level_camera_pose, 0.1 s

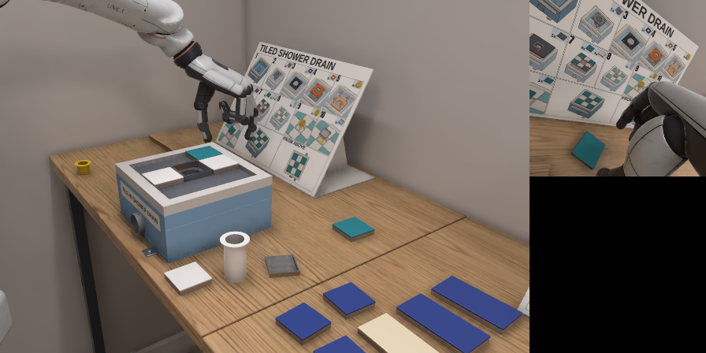R -81 389 1109, 1 100 0, 99 -1 13, 48, tips 21 19 177, 21 114 178, 9 62 105, -14 57 93, -30 56 84. Base. Camera 492, 0 41 91, 100 -1 0
R480597527501600500599499513048t500500500i500500500m500500500r500500500l500500500 B500500500

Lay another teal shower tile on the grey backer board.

R481606532501600500600499505048m500500499
